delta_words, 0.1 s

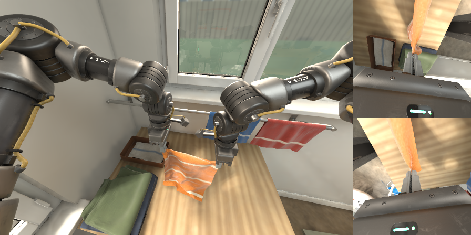R 164 435 246, 4 100 -7, 21 6 98, 2. L -55 399 295, 1 100 -7, -21 -6 -98, 2. Base. Head 3 39. Camera 745, 0 63 78, 100 0 0

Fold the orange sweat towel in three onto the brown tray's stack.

R right 4 down 19 away 20 tipaway 4 close 2 L right 5 down 20 away 20 tipaway 5 close 1 B500500500
